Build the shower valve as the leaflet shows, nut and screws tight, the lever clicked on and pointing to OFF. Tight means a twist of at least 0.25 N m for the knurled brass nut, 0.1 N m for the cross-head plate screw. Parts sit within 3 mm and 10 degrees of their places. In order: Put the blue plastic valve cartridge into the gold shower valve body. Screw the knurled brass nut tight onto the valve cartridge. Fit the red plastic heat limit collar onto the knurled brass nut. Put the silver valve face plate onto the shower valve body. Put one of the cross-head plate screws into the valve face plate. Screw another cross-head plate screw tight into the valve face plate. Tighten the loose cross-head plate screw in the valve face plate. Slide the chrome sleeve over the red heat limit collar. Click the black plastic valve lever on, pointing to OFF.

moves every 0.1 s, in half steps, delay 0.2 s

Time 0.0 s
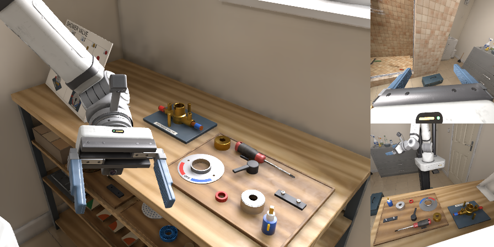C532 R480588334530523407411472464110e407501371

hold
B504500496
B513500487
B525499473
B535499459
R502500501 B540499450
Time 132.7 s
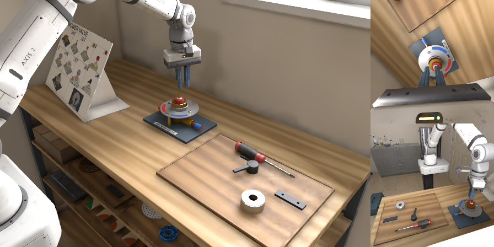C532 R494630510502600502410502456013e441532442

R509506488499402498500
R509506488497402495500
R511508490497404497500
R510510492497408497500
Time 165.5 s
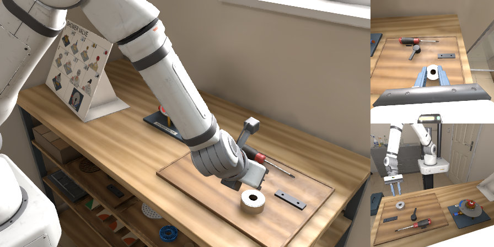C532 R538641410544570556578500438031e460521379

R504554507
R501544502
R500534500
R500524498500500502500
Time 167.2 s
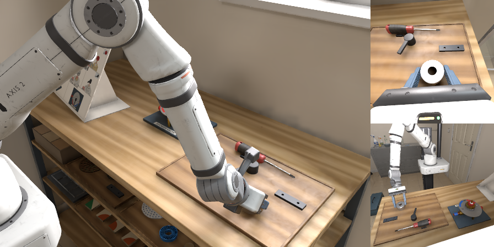C532 R540659413544571555578500437058e471534380

R474440553500490498500
R460446583500486500500
R452454599500486502500
R449460605499484504500
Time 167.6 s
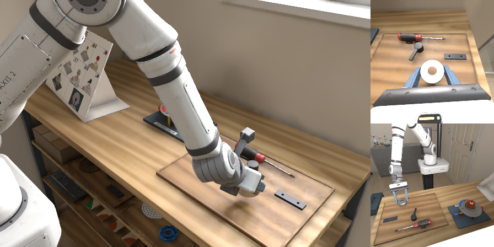C532 R535648423542571557581499442058e463525386

R448466607501484504500
R448470609501482502500
R448472609500482502500
R448472609500482502500
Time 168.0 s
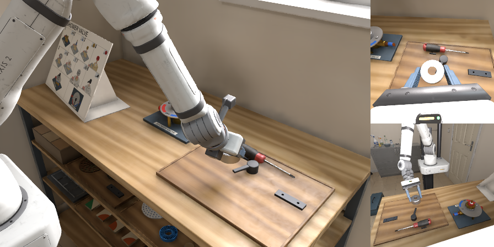C532 R525641443534572561587501450058e457520394

R448472609500484502500
R448472609500484500500
R448472609502484499500
R446474608502484499500
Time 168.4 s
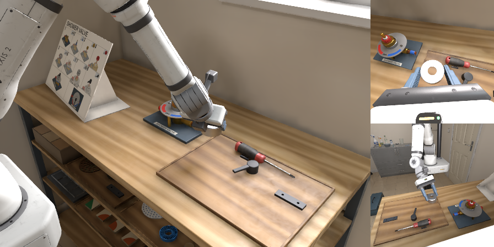C532 R514635466526573564592501461058e450517404

R448474609502484499500
R448474607502484499500
R451478603502486499500
R453484597502488499500
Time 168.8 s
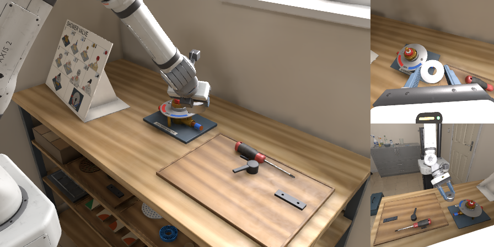C532 R501629492518572568596500474058e442516416

R457490588502488499500
R464500576502490500500
R473514559502492500500
R482530539500494500500
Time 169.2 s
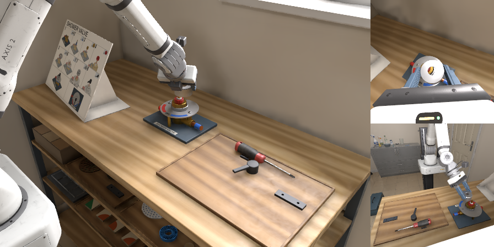C532 R493627509513571569598500481058e439518423

R492538516500496500500
R498538501
R500528498
R500518500
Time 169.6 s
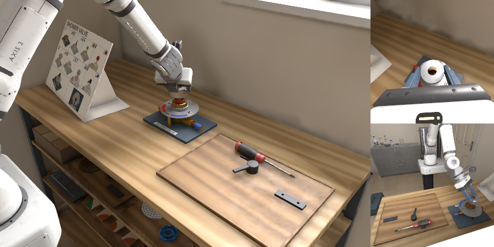C532 R490634516511571570599500485058e440522429

hold
hold
hold
hold
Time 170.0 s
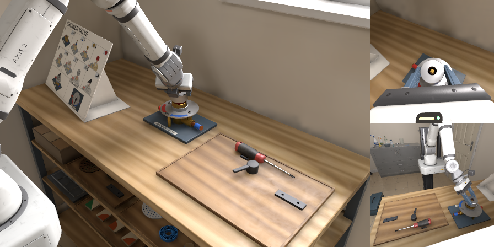C532 R490637516511571570599500485058e442524431

R498500500
R496502499
R498506500
R500510500
R500512500
R500512500
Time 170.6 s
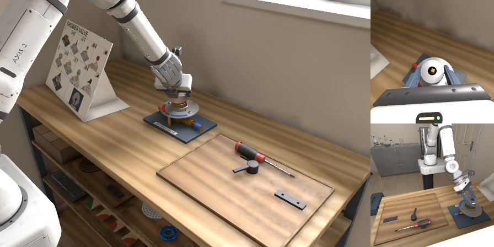C532 R490638516511571570599500485058e442525431

R500510500
R500510500
R498510500
R498510500
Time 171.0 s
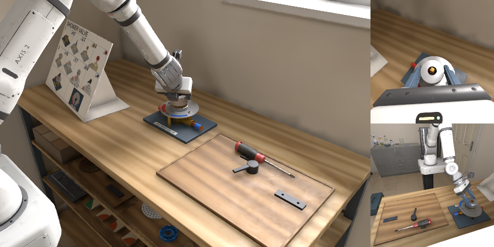C532 R490641516511571570599500485058e443526432

R498510500
R500508500
R500506500
hold
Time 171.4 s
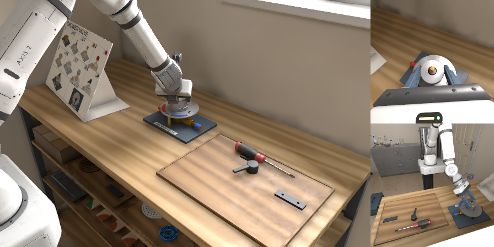C532 R490643516511570570599500485058e443527433

hold
R500500500
hold
hold
hold
R500500500500500500512
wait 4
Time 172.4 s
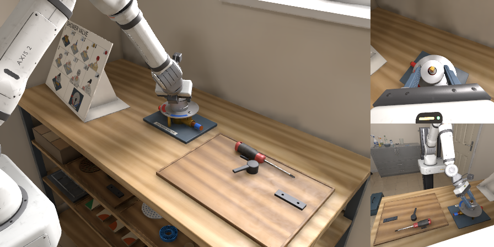C532 R490643516510571570599500485058e444528433

hold
R500494498
R498478491
R501458482
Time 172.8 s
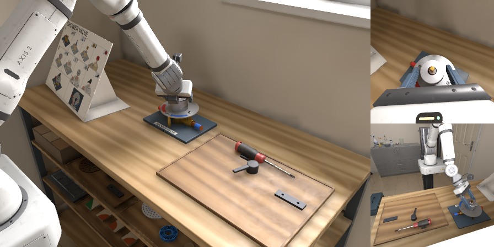C532 R490643516510571570599500485070e444528433

R512446460500504500500
R529448441500510500500
R551474422500516500500
R568500410500520500500
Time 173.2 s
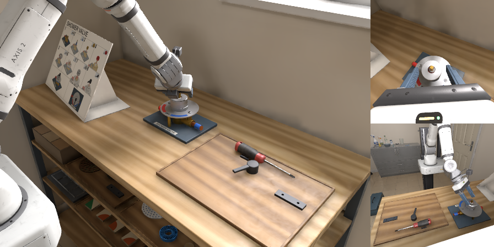C532 R491634510512571570599500483070e441520425

R576518404500522502500
R576522404500522502500
R575526406500522500500
R577530408500522500500
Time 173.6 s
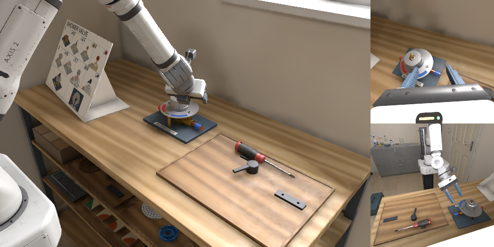C532 R504634494520571568596501471070e444519419

R577532408500522500500
R574530409500520500500
R572526413500520498500
R568526418500520498500
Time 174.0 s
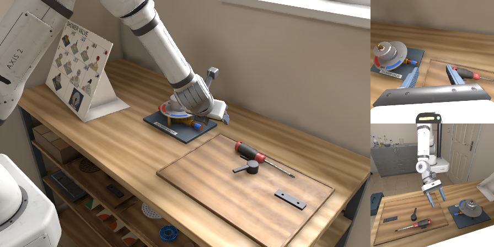C532 R520640474530570564590502456070e453522411

R560524426500518498500
R551520437500514498500
R542516447499512498500
R536512457499510498500
